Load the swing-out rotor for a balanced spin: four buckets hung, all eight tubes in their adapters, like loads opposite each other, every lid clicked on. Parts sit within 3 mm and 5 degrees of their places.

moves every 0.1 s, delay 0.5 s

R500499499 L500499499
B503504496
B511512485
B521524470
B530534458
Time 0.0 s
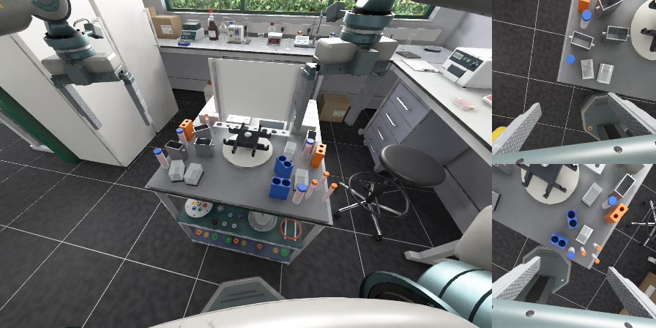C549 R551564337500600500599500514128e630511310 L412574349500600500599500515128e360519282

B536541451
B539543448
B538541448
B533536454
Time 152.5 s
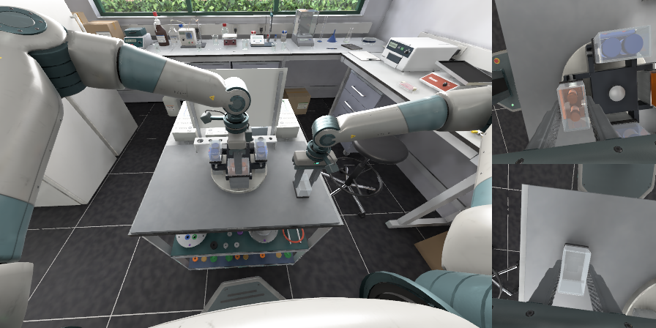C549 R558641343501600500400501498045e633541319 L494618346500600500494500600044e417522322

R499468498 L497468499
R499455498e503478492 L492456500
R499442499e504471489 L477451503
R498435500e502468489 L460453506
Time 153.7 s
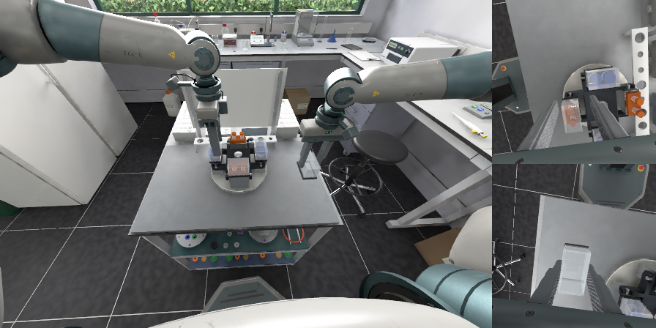C549 R556609345500600501400500491045e634527314 L475595350500600500494500600059e402512313

R463487526501475500500e462493523 L457495506
R463488527501475500500e462495522 L467495505
R464489527501476501500e461498522 L477496503
R464489526500476501500 L484498502
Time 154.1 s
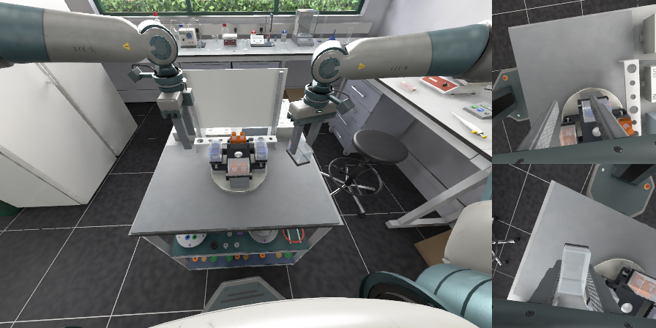C549 R546600352501600500407500464045e625521319 L452592354501600500494500600059e385514304

R464489526501476500500 L491500501
R464489526501476500500 L496500499
R463489527501475500500
R464489526501475500500
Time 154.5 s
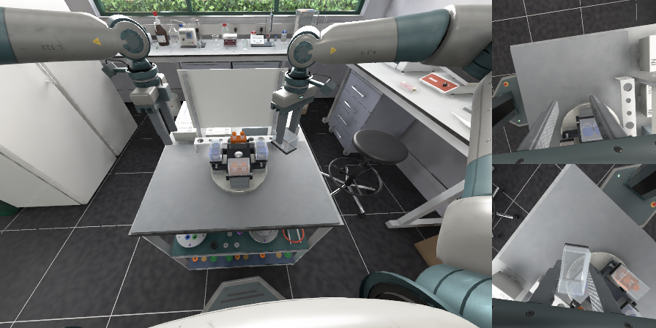C549 R534595361501600500421501439045e613518327 L438591356501600500494500600059e376515298

R464490526501475500500
R464490526501476501500
R464492527500476501500
R463495527500476500500
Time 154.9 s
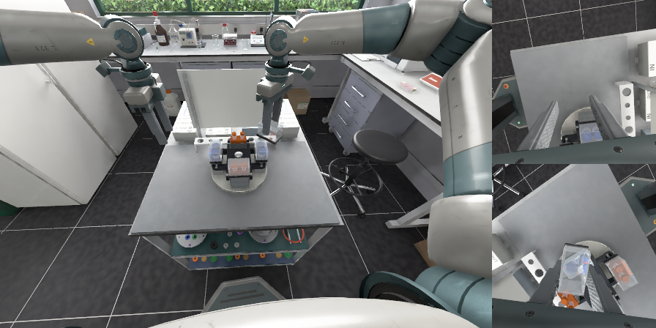C549 R523593369501600500439500421045e600518334 L434591356500600500494500600059e374516296

R464501527501476500500
R464508526501476500500
R471520521501480500500
R479529515501486500500
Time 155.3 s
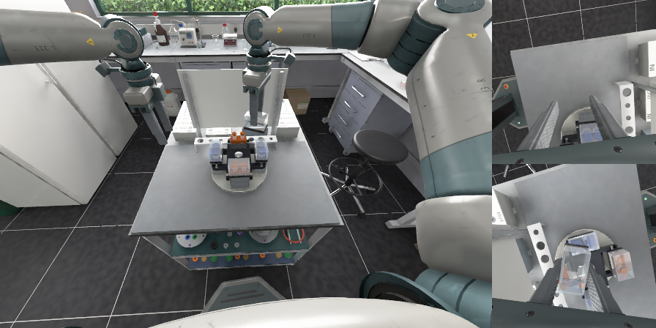C549 R510589379501600500464500407045e586519339 L434591356500600500494500600059e374515296

R489532508501492500500 L501499499
R496529503
R500522500501499501500
R502516498
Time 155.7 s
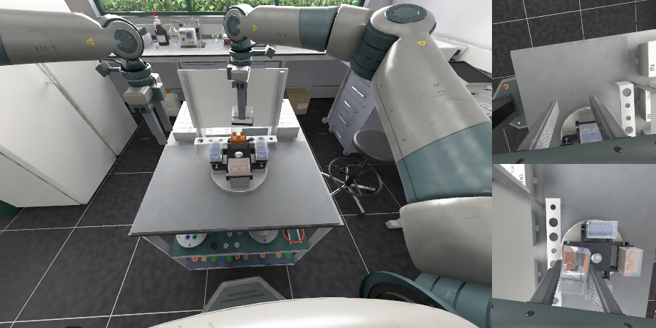C549 R496590389500600499496500400045e570523342 L434591356500600500494500600059e375515296

R502509499
hold
hold
hold
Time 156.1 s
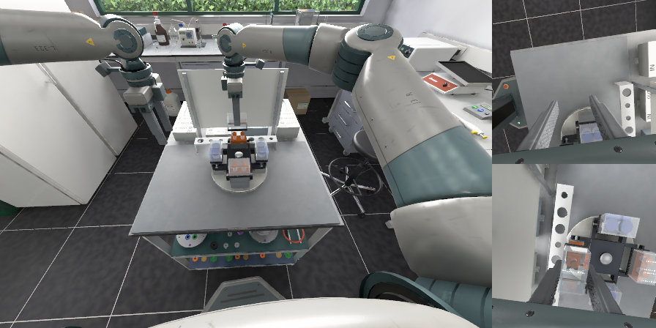C549 R492600392501600500505500400045e563530344 L434591356500600500494500600059e375515296

hold
hold
hold
R502499498 L503499499
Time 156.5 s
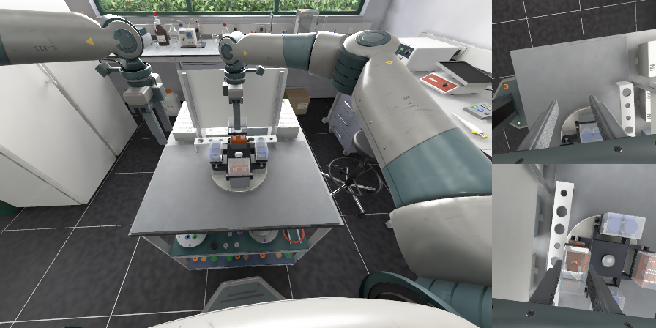C549 R492604392500600501505501400045e564532345 L434591356500600500494500600059e374515296

hold
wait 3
R502506499498500501500
R502513499497499502500
R503522500495499503500e497516503
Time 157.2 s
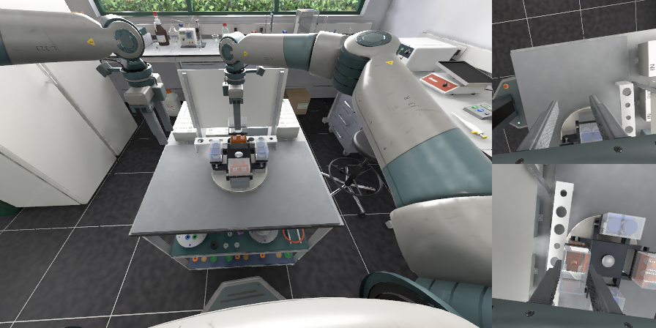C549 R492604392500600501505501400045e564532345 L435591356500600500494500600059e375515296

R503525501495500503500e495519504
R502522501
R500516498
R500509498
R500506498
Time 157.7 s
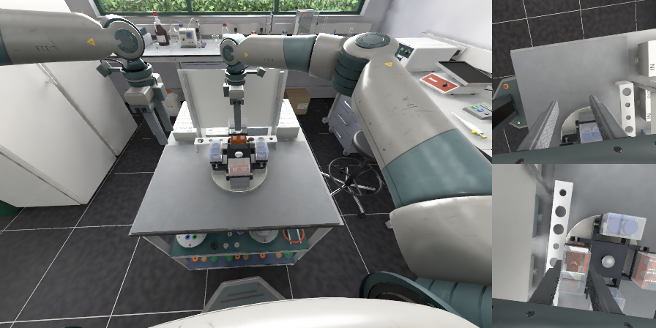C549 R493606392499600499505499400045e564534346 L435591356500600500494500600059e375515296

R502504500
R504502502
R504501502
R502501500
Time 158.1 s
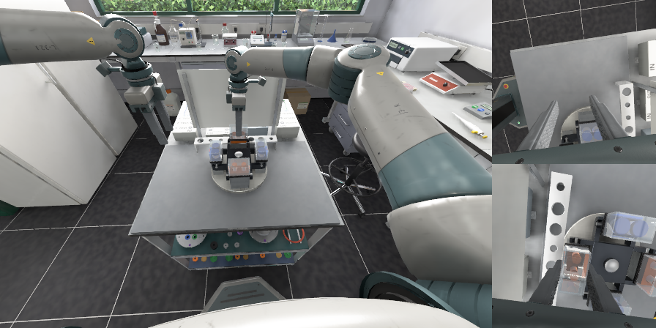C549 R493613393497600494506494400045e564538346 L435591356500600500494500600059e375515296

R499501496
R497501494
R496500494
R498500496502500499500
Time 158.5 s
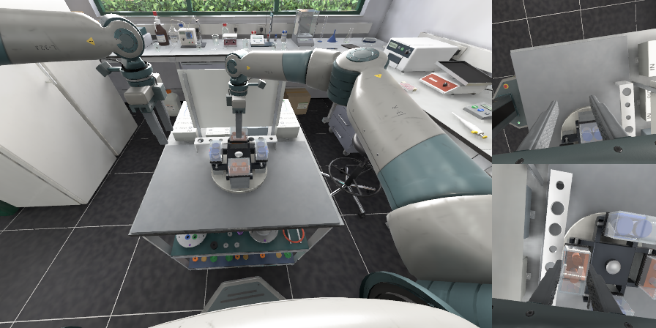C549 R493615393497600494506494400045e564539346 L435591356500600500494500600059e375515296

R499501496504500498500
R500502496505500498500
R500503497504500498500
R501503499
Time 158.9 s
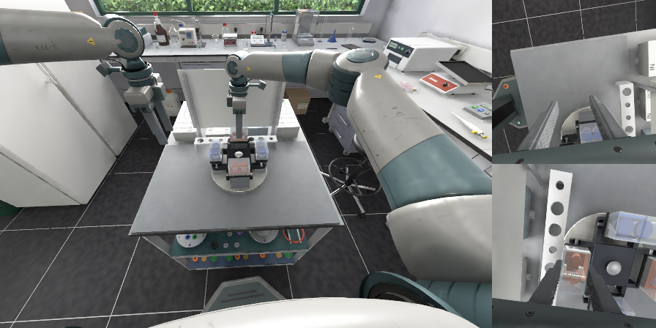C549 R493616392497600494506494400045e564540346 L435591356500600500494500600059e375515296

R501502499
hold
L501499499
hold
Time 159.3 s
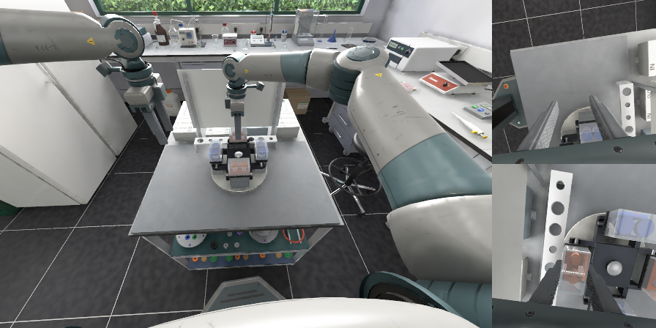C549 R492617392499600499505499400045e564538346 L435591356500600500494500600059e375515296

hold
R501505499
R501508499
R501511499
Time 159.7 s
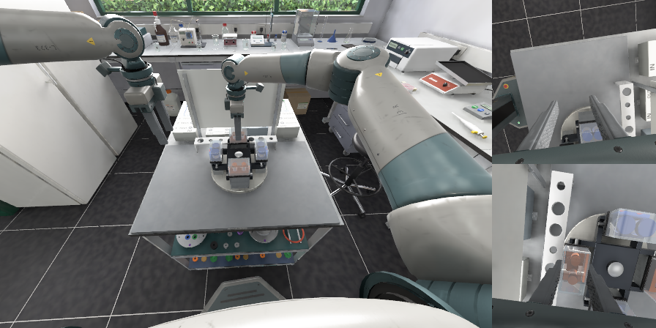C549 R492617392500600500506500400045e564538346 L435591356500600500494500600059e375515296

R501513499
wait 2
R501507498
R501502498
R501499499
R501497499
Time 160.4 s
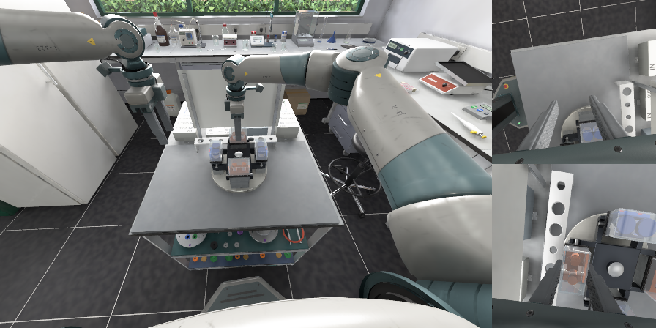C549 R492618393500600501506501400045e564539347 L435591357500600500494500600059e375516297

hold
R501499499
hold
hold
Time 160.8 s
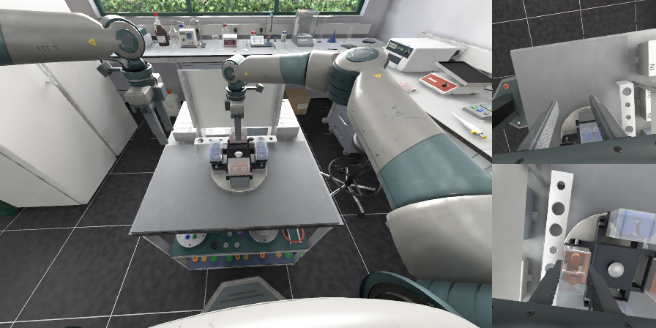C549 R492618393500600500506500400045e564539347 L435591357500600500494500600059e375516297

hold
R501499499500500500515
hold
hold
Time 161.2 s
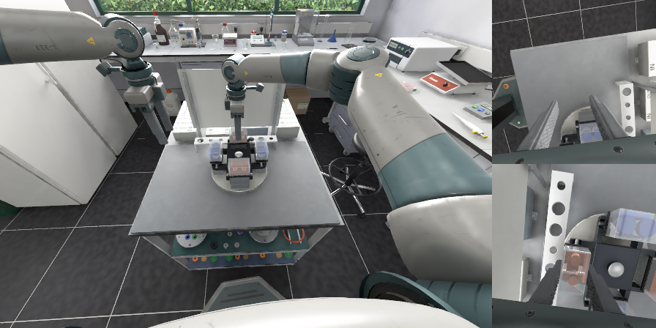C549 R493618392500600500506500400045e564539346 L435591356500600500494500600059e375515296

hold
R501498499
R501493499
R501486499
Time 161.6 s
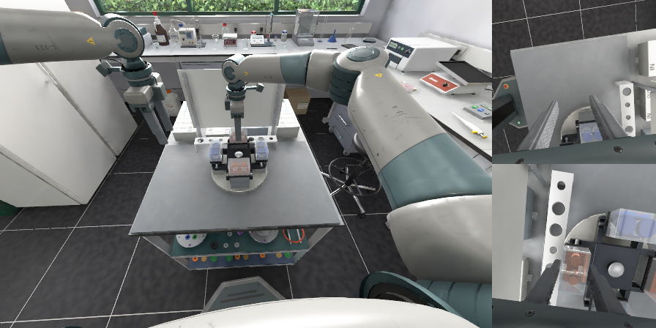C549 R493618392500600500506500400060e564539346 L435591356500600500494500600059e375515296

R502473498
R505462497
R517454494
R530454490
R546461485
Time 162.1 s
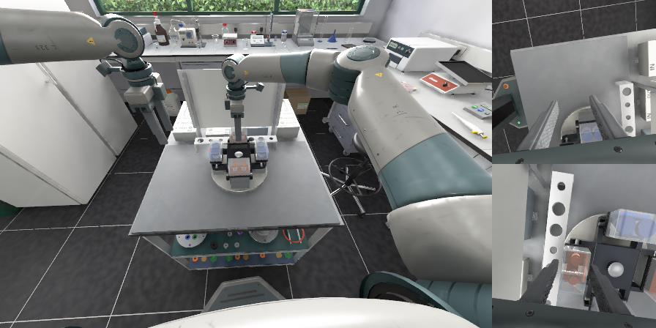C549 R493617392500600500506500400060e564539346 L435591356500600500494500600059e375515296

R555470482e551481488
R561480481
R563486481
R563491480
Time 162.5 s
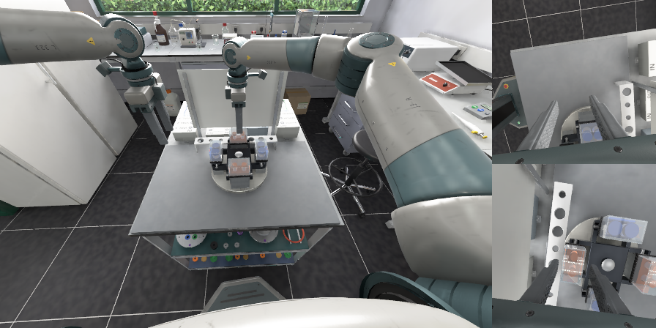C549 R495604391500600501506501400060e566533345 L435591356500600500494500600059e375515296

R563492480
R562493480
R559492481e548501477
R552494483e540500478
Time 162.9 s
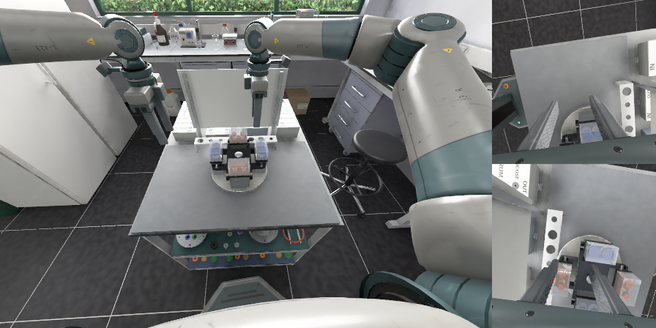C549 R513595386500600501506501400060e583526341 L435591356500600500494500600059e375515296

R543494486
R534496489
R526496491
R519498493
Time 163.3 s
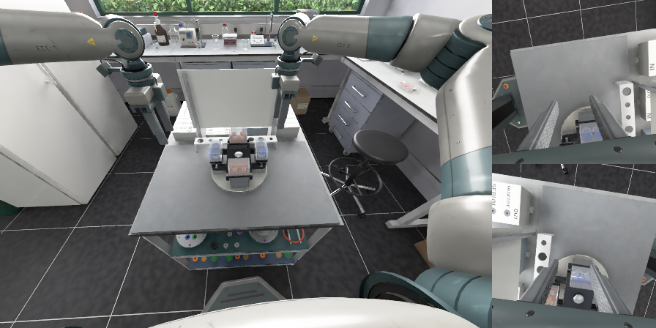C549 R534592380500600501506501400060e604525334 L435591356500600500494500600059e375515296

R513498494
R508499496
hold
hold
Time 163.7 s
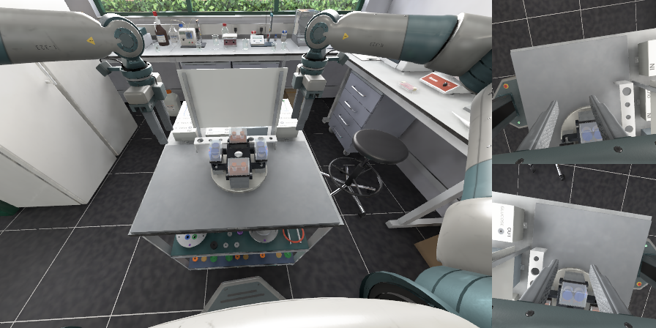C549 R549590376500600501506501400060e618525327 L435590356500600500494500600059e374515296

hold
hold
hold
R499499499
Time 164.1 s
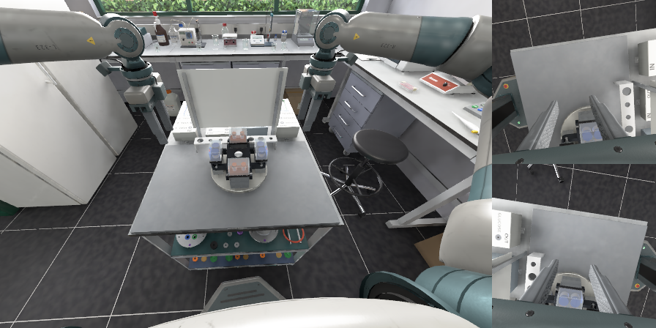C549 R553590375500600500506500400060e622525324 L435590356500600500494500600059e374515296

R498499499
hold
hold
hold
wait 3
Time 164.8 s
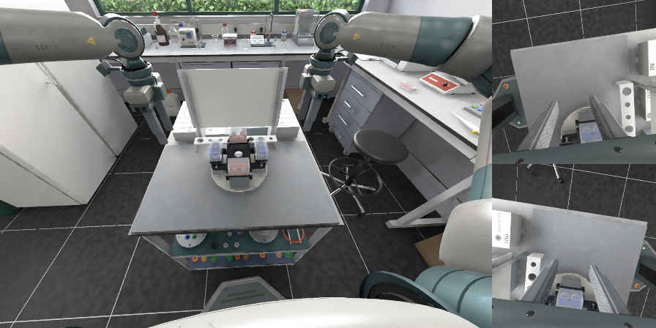C549 R553590375500600500506500400060e622525324 L435590356500600500494500600059e374515296

hold
hold
hold
hold
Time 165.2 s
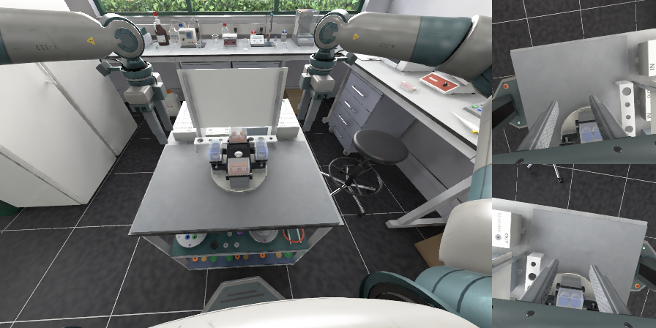C549 R553590375500600500506500400060e622525324 L435590356500600500494500600059e375515296

hold
hold
hold
hold
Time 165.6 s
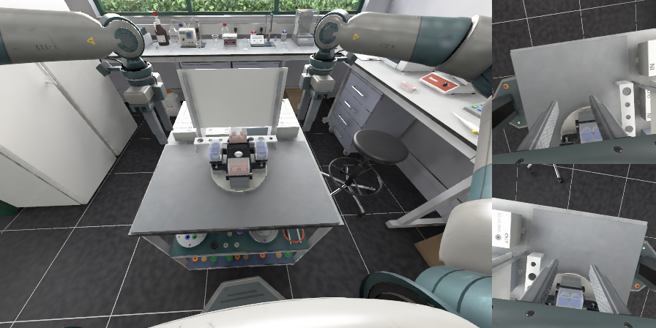C549 R553590375500600500506500400060e622525324 L435590356500600500494500600059e375515296

done
